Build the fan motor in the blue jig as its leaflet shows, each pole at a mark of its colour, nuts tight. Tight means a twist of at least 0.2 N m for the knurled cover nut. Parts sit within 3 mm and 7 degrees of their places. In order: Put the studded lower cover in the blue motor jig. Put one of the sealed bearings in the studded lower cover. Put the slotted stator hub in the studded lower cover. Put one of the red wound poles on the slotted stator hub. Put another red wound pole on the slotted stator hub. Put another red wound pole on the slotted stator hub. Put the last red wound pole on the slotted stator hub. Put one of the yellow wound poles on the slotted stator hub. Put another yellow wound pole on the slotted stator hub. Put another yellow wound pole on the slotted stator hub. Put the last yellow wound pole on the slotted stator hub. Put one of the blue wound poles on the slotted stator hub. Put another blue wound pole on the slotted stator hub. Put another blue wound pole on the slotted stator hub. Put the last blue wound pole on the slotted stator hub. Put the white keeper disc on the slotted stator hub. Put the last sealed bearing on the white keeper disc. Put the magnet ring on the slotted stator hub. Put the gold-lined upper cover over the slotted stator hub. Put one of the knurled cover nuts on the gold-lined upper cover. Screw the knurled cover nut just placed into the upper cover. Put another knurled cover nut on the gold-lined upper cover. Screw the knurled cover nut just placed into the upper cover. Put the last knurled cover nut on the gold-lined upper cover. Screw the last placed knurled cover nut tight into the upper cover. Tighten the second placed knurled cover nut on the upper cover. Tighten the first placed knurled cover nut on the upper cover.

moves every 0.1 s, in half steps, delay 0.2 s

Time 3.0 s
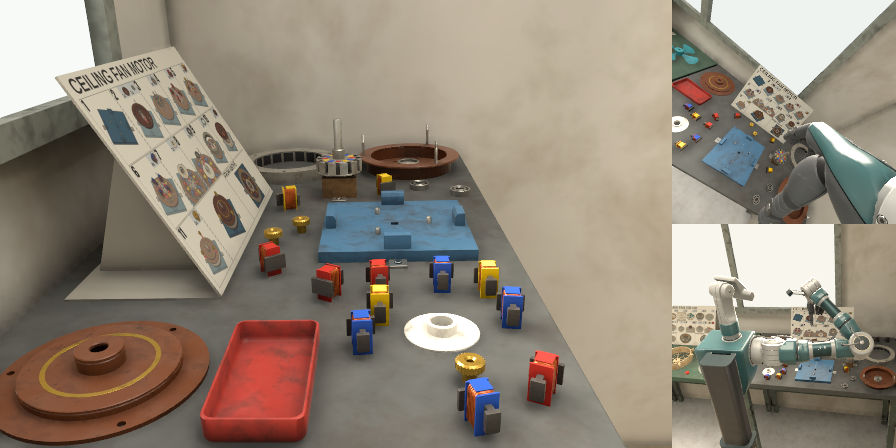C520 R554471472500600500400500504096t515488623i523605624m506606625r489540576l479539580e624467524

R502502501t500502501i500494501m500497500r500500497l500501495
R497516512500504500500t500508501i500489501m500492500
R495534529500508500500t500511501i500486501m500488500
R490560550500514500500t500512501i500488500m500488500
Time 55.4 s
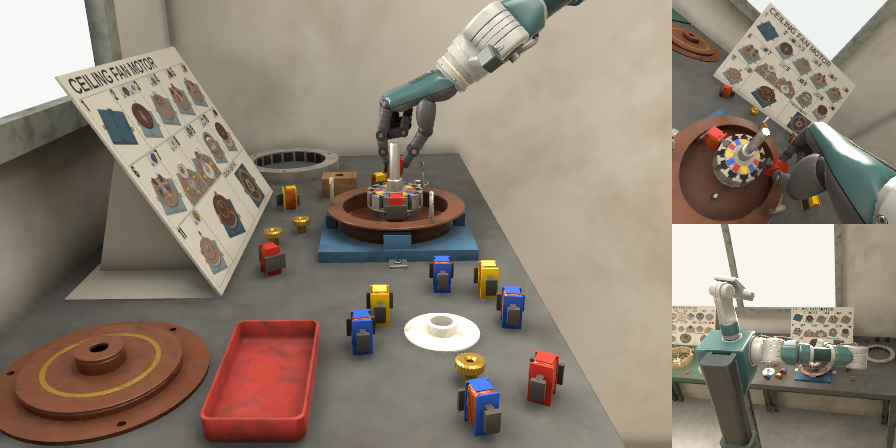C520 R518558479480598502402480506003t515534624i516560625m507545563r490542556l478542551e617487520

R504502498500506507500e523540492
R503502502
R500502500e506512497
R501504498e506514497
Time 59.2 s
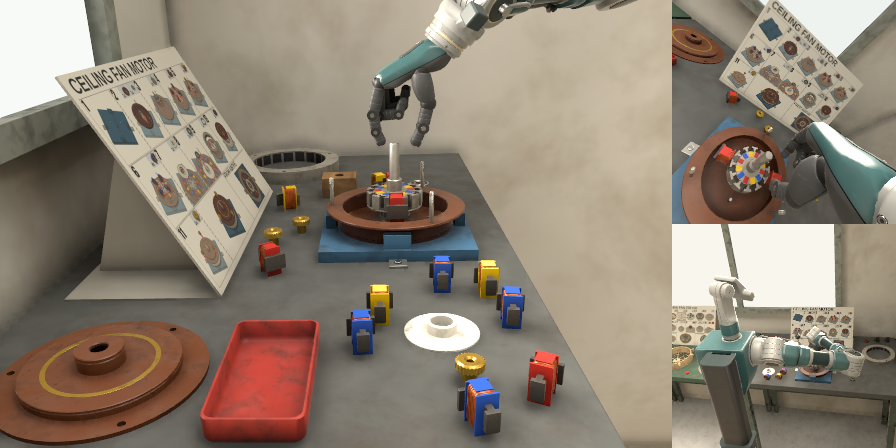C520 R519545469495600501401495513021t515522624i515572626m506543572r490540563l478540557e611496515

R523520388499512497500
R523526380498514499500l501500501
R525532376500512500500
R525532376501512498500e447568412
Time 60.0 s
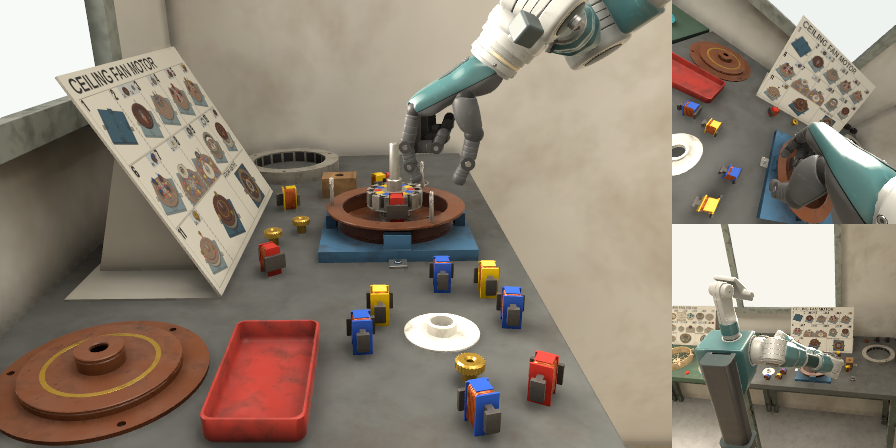C520 R527553423498600501405498530021t515522624i515572626m506544574r490540566l478539559e587516487

R524532378499514497500e417470399
R524532378499514497500e423466389
R524530378499512497500e433462380
R525530380498512499500e447464372
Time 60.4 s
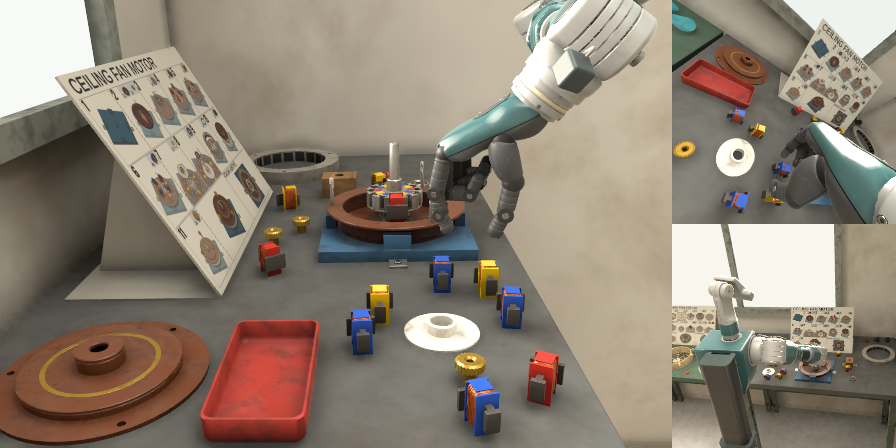C520 R532560398499600501408499539021t515522624i515572626m506544574r490540566l478539560e569510466

R522528386500514500500e472486376
R521526395500512500500
R519520419498508499500
R513512445498506499500
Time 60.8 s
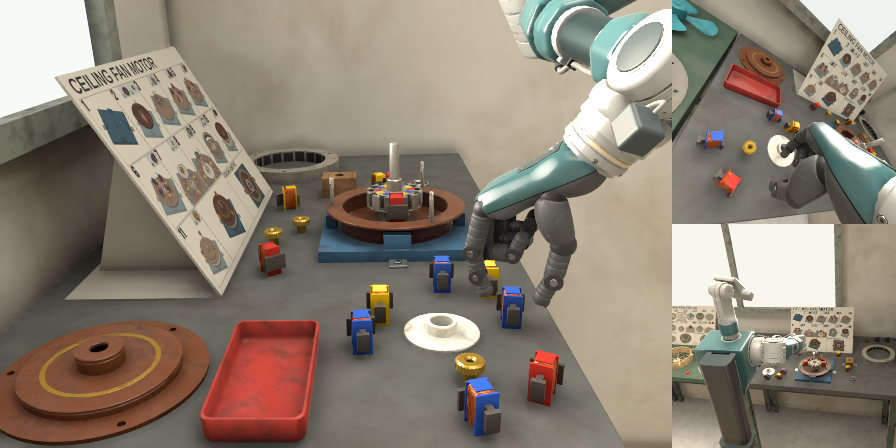C520 R536566373499600501412499547021t515522624i515572626m506544574r490540566l478539560e563507440

R506506473
hold
hold
hold
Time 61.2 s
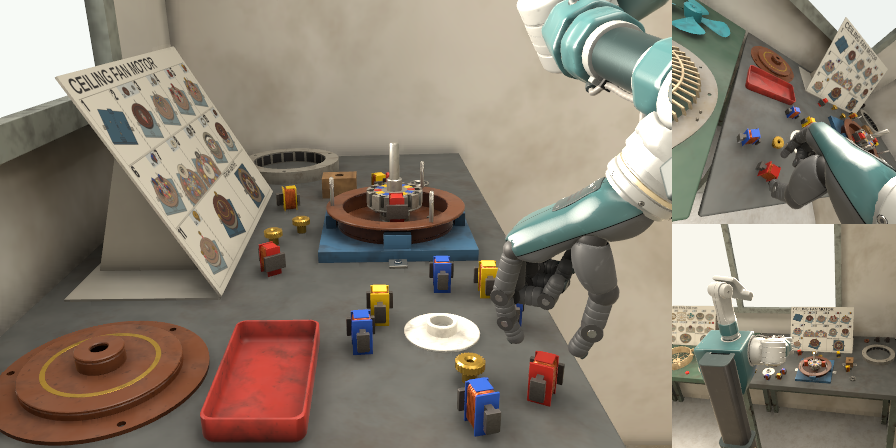C520 R538569363500600501414500551021t515522624i515572626m506544574r490540566l478539560e564509432

hold
R503510499t500502500i500496499
R503522499t500504500i500494499
R503526499t500504500i500495500
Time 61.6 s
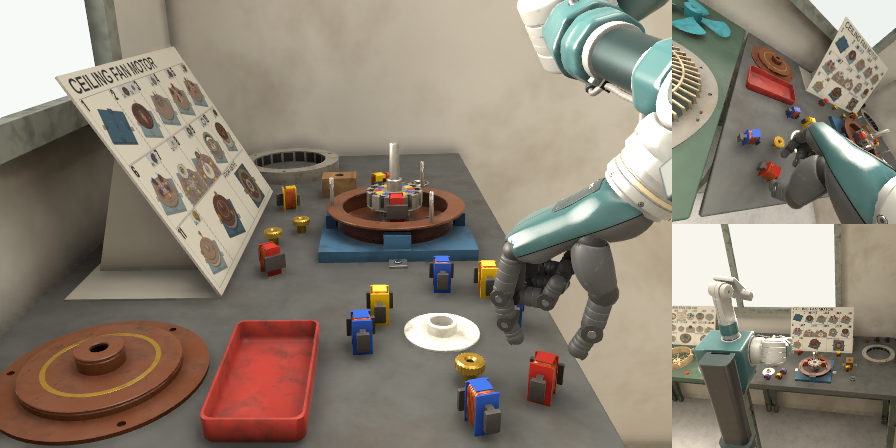C520 R538568363500600500414500550021t515522624i515572626m506544574r490540566l478539560e564509432

R502522501t500504500i500497500
R502514501t500503500i500497500
R503506499500502500500t500503500i500496500
R501500498t500503500i500496500
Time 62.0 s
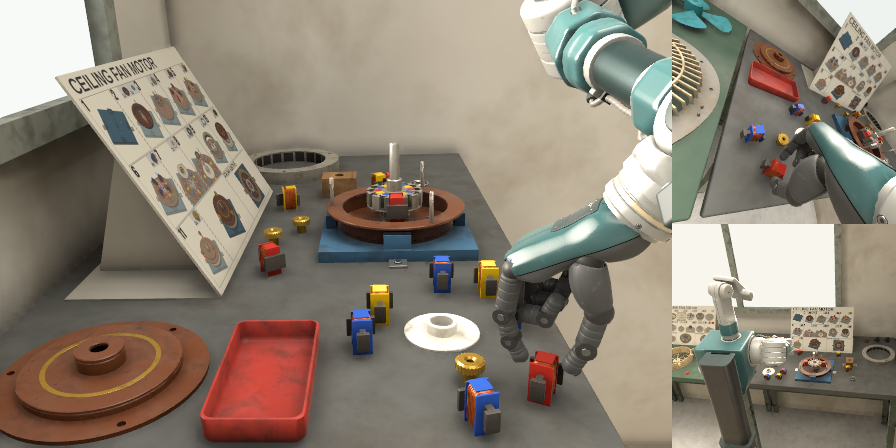C520 R538574363500600500414500550014t515526624i516567625m506544574r490540566l478539560e565511432

R501498498500500500500t500504500i500496500
Rt500504500i500496500
Ri500496500
Rt500499500i500499500
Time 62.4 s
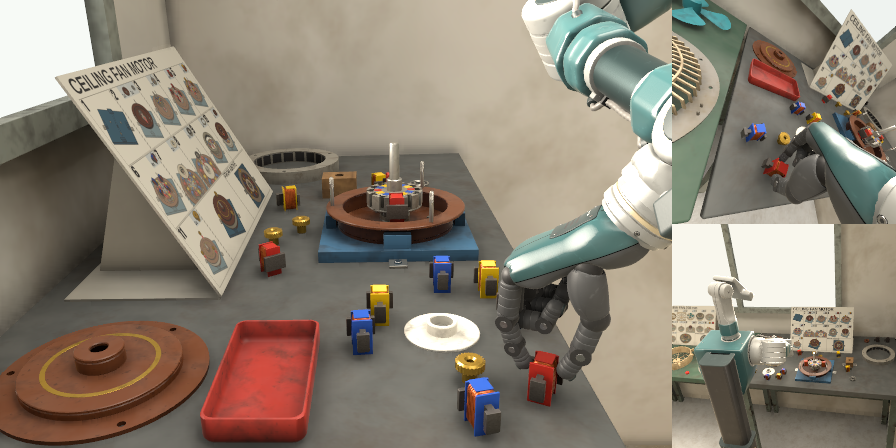C520 R538574363500600500414500551008t515530624i516563625m506544574r490540566l478539560e565511432

R502498504t501514496i502485495m500500499r500500499l501500499
R500486516500504500500t503530487i505471486m500500497r500500497l501500497
R498470536498510499500t505541479i508463478e487480531
R496458567498522496500t505539479m500500497r500500497l501500497e471450555
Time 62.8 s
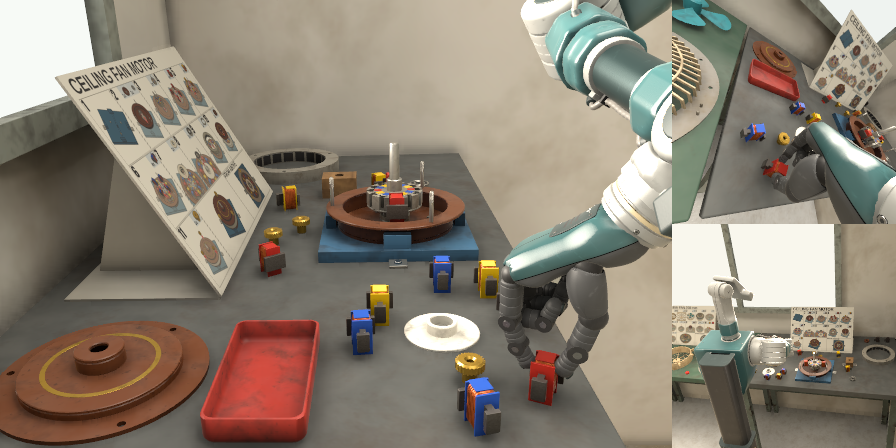C520 R538574364500600500414500551005t515532624i516560625m506544573r490540565l479539559e565511432

R493454600498530496500t506539479i508462477m500500497r500500497l501501497e461420572
R492454618496536495500m500500497e467412589
R493454625495538493500t506538480m500500497r500500497l500500498e484430599
R491460628495538493500m500500497r500501497l500500498e494428603
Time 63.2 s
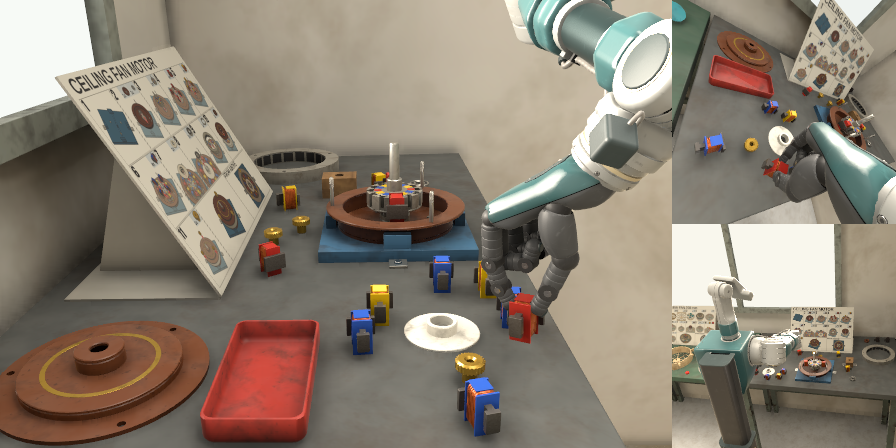C520 R537565379501600498423502564003t515534623i516560625m506544570r490540561l479539555e560501442

R491466631496540495500e504428601
R491468631496540495500m500500497r500501498l500501498e520444606
R492468629494540494500e535464608
R491468628493540496500m500500497r500501498
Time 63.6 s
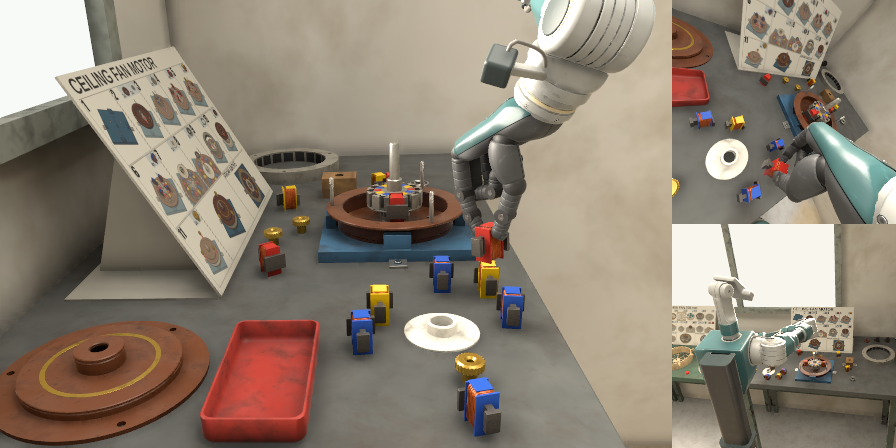C520 R535557410504600492447509585003t515534623i516560625m506544566r490541558l479540553e560483469

R492470629495540497500
R493474625495538497500m500501498r500501499l500501499
R494480619495536497500
R492498618494536499500
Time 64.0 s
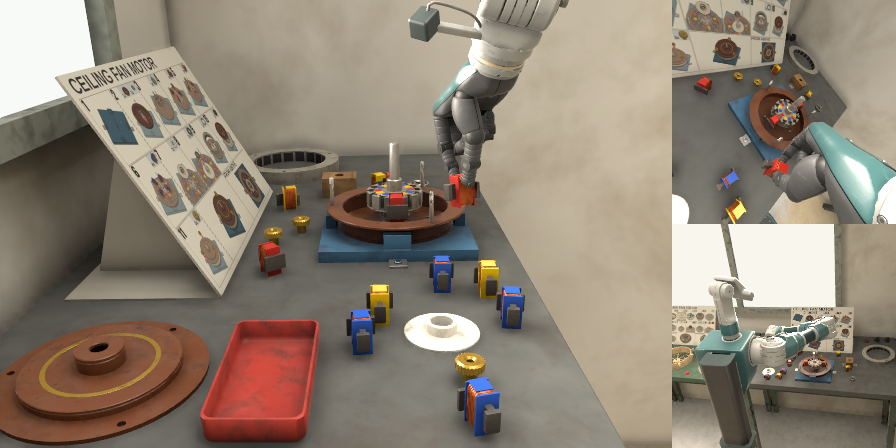C520 R533551434504599486470514595003t515534623i516560625m506544563r490542557l478540552e568479486

R493516616496536500500r499501499
R495526601496532500500
R497526574498524499500
R499524538500512500500
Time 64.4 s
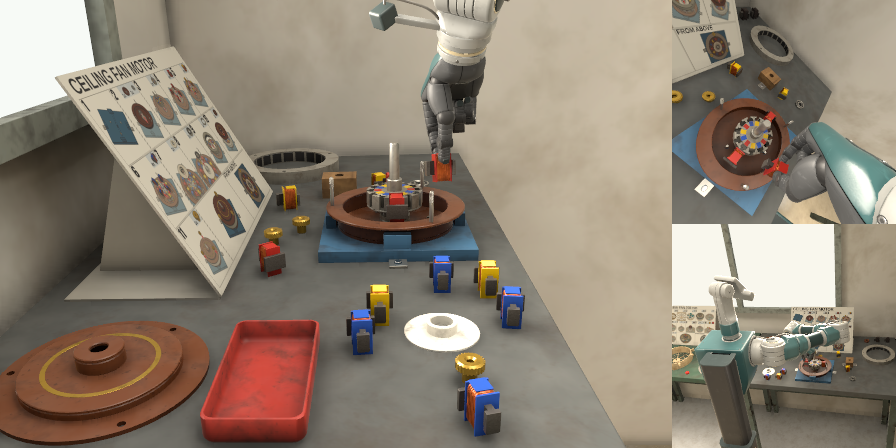C520 R531553461500598481498519598004t515534623i516560625m506545563r490543556l478541551e583477504

R501520510
R501514498
R502506497
hold
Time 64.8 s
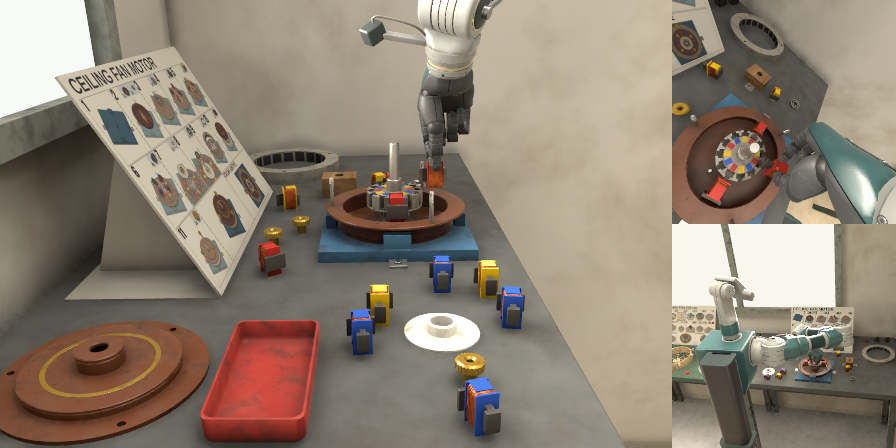C520 R530557466499598480504520598004t515534623i516560625m506545563r489543556l478541551e585479505

hold
hold
R499500497502502501500
R496502495504506500500
R496502495507508500500
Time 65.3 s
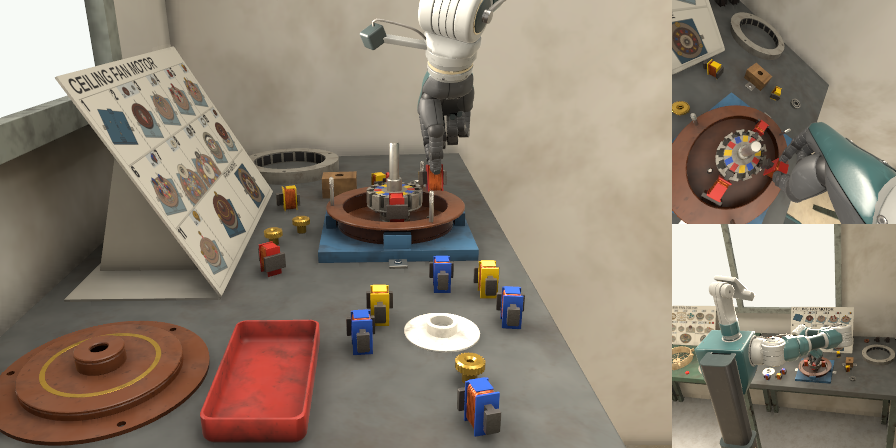C520 R530558466499598481504519598004t515534623i516560625m506545563r489543556l478541551e585479505

R498502496
R501504498
R503504499
R503502499
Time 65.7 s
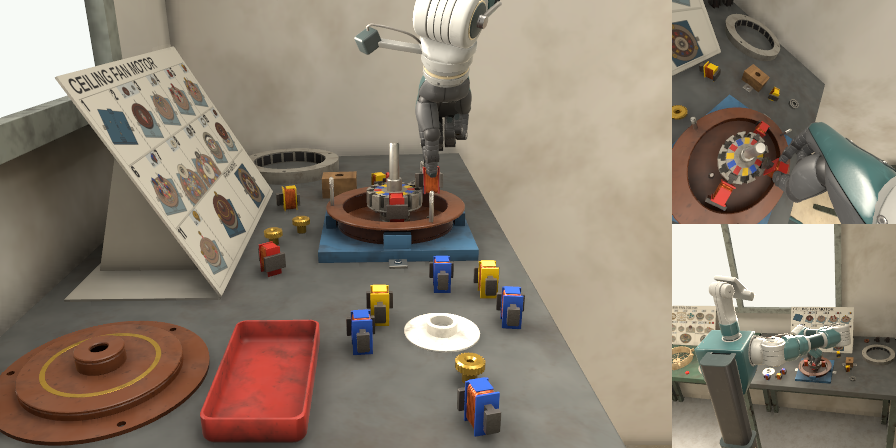C520 R529559465499599484507516598004t515534623i516560625m506545563r489543556l478541551e583480503

R503502499
R502502497507500500500
R502504489519502499500
R502502485528502500500
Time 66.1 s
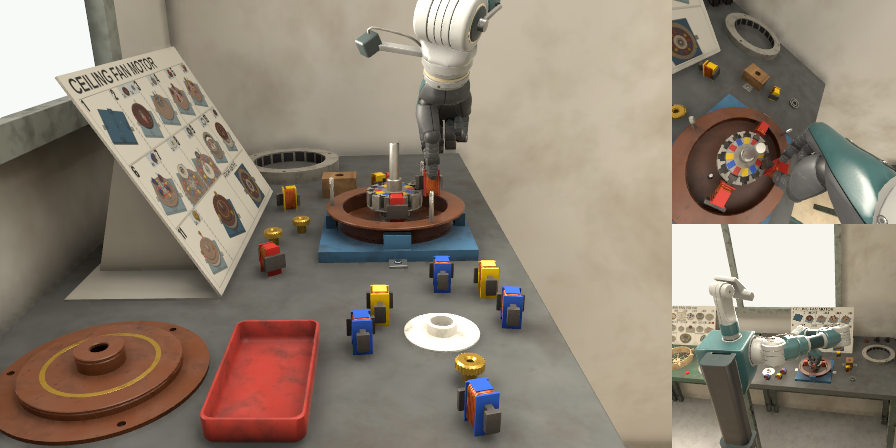C520 R530560466499599485508515599004t515534623i516559625m506545563r489543556l478541551e582480503

R501504487526502499500
R501504491519502499500
R501508494
R502510497
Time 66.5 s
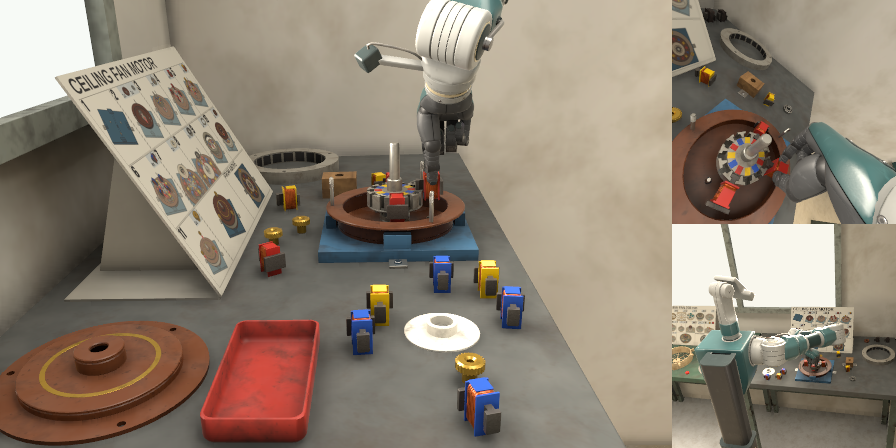C520 R529561464499600501509499600004t515534623i516560625m506545563r489543556l478541551e577482497

R503510499
R501508498
R501506498
R502504497
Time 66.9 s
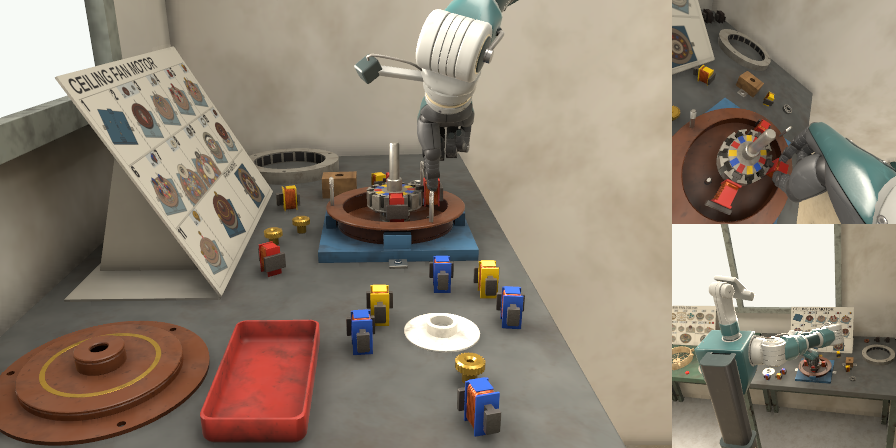C520 R529563464499600503509497600004t515534623i516560625m506545563r489543556l478541551e575484495

hold
hold
hold
Rt503523491i504477490
Rt500502499i500498499
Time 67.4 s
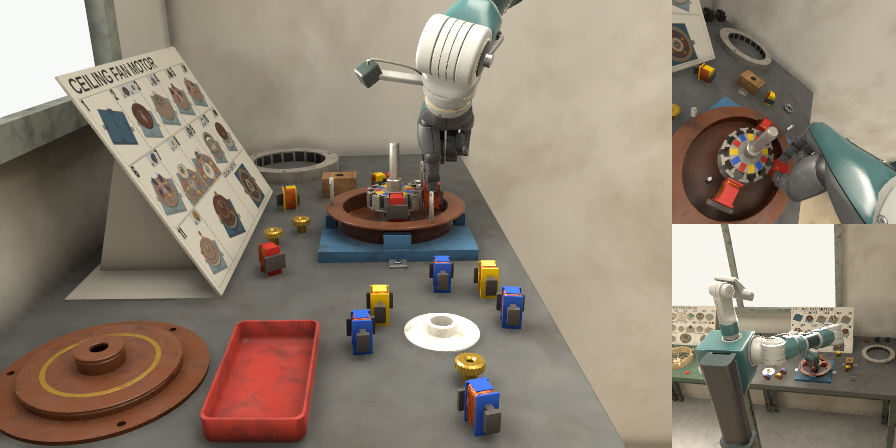C520 R529564464499600503509497600004t515534623i516560625m506545563r489543556l478541551e575484495

Rt500499500i499501500
Rt500498500i498501500
Rt500498500i499501500
R503496499t500498500i499502500
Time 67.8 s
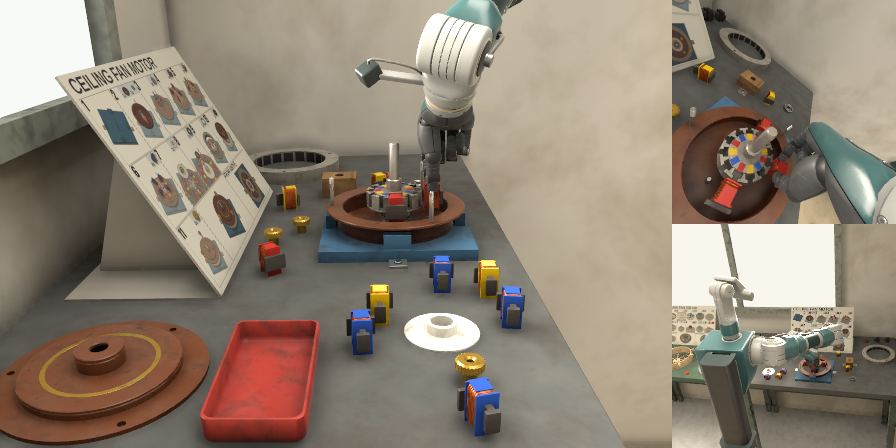C520 R529564464499600503509497600007t515532624i516562625m506545563r489543556l478541551e575484495

R513476498t500492500i499508499m500500502r500498502l501499502
R524456498t500492501i499509500m500499507r500498506l501497503
R544440495m500499505r500500505l501498505e512458523
R559438494i500503500m500499507r500500503l500499503e510440522
